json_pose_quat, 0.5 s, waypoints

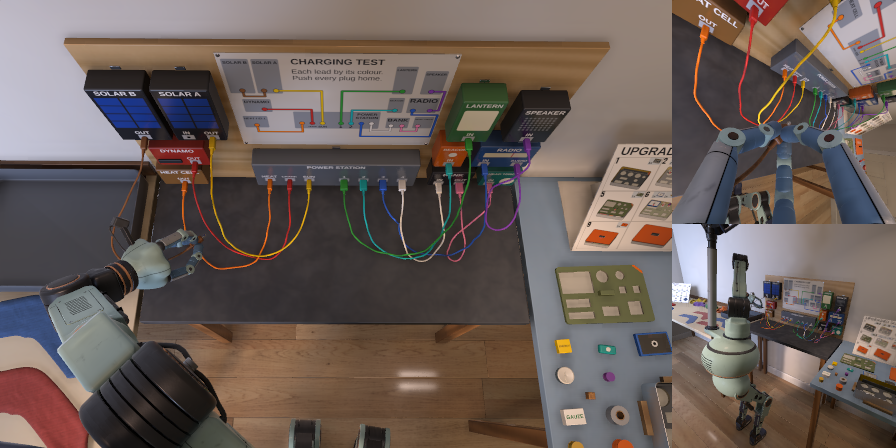R 450 336 983, 65 -47 -59, -27 -88 39, 4, tips 0 -12 146, 3 2 142, -12 7 147. Base. Camera 178 31 1877, 35 2 -94, 9 -100 1
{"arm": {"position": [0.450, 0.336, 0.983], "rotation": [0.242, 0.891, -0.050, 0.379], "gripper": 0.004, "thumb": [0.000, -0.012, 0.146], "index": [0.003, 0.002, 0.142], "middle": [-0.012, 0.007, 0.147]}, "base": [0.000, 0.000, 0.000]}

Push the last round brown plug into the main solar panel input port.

{"arm": {"position": [0.501, 0.352, 1.027], "rotation": [0.168, 0.882, 0.115, 0.425], "gripper": 0.000, "thumb": [-0.001, -0.001, 0.140], "index": [0.005, 0.002, 0.142], "middle": [0.002, -0.006, 0.136]}}
